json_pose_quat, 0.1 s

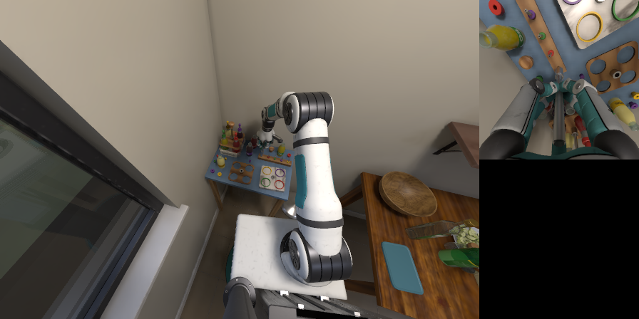R 663 109 147, 1 0 -100, 0 100 0, 6, tips 0 -11 146, 11 -4 146, 7 9 146, -7 9 146, -11 -3 146. Base. Camera 14 195 945, 55 6 -83, 10 -99 0
{"arm": {"position": [0.663, 0.109, 0.147], "rotation": [0.003, 0.000, 1.000, -0.001], "gripper": 0.006, "thumb": [0.000, -0.011, 0.146], "index": [0.011, -0.004, 0.146], "middle": [0.007, 0.009, 0.146], "ring": [-0.007, 0.009, 0.146], "little": [-0.011, -0.003, 0.146]}, "base": [0.000, 0.000, 0.000]}

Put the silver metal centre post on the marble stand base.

{"arm": {"position": [0.650, 0.103, 0.159], "rotation": [0.002, 0.000, 1.000, -0.001], "gripper": 0.000, "thumb": [0.000, 0.001, 0.138], "index": [-0.008, 0.003, 0.133], "middle": [-0.004, -0.007, 0.134], "ring": [0.005, -0.007, 0.133], "little": [0.007, 0.003, 0.134]}}
